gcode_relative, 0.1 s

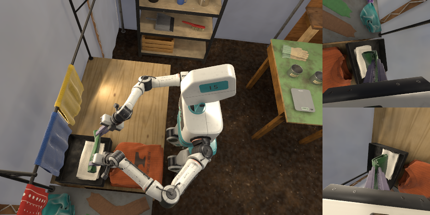R 635 89 1063, 65 19 -74, -76 9 -64, 11. L 656 267 1061, 63 -8 -77, 76 -9 64, 8. Base. Camera 346 544 2304, -6 -45 -89, -100 3 6

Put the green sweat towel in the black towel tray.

T1 G91 G1 X10.1 Y2.5 Z-2.6 A0.1 B-0.4 C0.1 S8.2
T2 G91 G1 X10.3 Y2.3 Z-3.0 A0.0 B-0.3 C0.0 S6.8
